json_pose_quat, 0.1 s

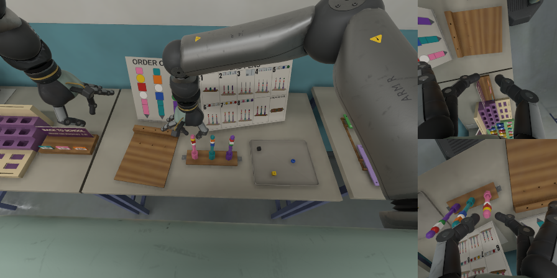R 479 78 203, -2 0 -100, 30 95 -1, 27, tips 0 -23 145, 23 102 129, 0 22 146, -23 102 129. L 446 377 334, 0 -1 -100, -95 30 0, 27, tips 0 23 144, 23 -100 131, 0 -22 146, -23 -102 129. Base. Head 2 59. Camera 123 5 759, 52 2 -86, 4 -100 0
{"right": {"position": [0.479, 0.078, 0.203], "rotation": [0.009, -0.153, -0.988, 0.001], "gripper": 0.027, "thumb": [0.000, -0.023, 0.145], "index": [0.023, 0.102, 0.129], "middle": [0.000, 0.022, 0.146], "ring": [-0.023, 0.102, 0.129]}, "left": {"position": [0.446, 0.377, 0.334], "rotation": [0.002, 0.592, -0.806, 0.004], "gripper": 0.027, "thumb": [0.000, 0.023, 0.144], "index": [0.023, -0.100, 0.131], "middle": [0.000, -0.022, 0.146], "ring": [-0.023, -0.102, 0.129]}, "base": [0.000, 0.000, 0.000], "head": [0.035, 1.023]}

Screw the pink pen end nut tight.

{"right": {"position": [0.480, 0.078, 0.197], "gripper": 0.028, "thumb": [0.000, -0.023, 0.144], "ring": [-0.023, 0.103, 0.129]}, "left": {"position": [0.447, 0.377, 0.334], "index": [0.023, -0.103, 0.129]}}
